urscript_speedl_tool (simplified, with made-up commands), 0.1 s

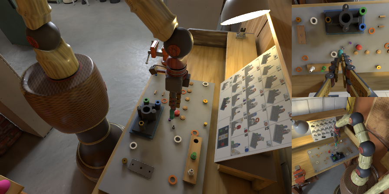R 73 518 412, 1 100 0, 34 0 94, 7. Base. Camera 1522, -6 74 67, 100 8 0

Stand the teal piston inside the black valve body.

speedl(in_tool([0.220, 0.046, -0.033, 0.00, 0.00, 0.00]), a=5)
rq_move(243)
set_base([0.000, 0.000, 0.00])
